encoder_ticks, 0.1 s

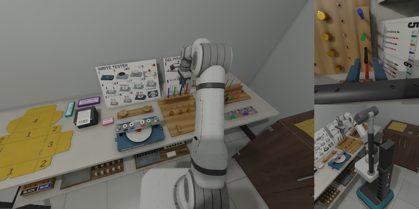R joints 3 41 76 0 63 72, 696 -32 1003, 0 0 -100, 97 26 0, 26. Torso joints 514. Base. Camera 3 150 1544, 68 0 -74, 0 -100 0
2080,2513,2915,2047,2766,2867,26,514,0,0,2048

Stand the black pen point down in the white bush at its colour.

2080,2526,2928,2047,2740,2868,26,514,0,0,2048
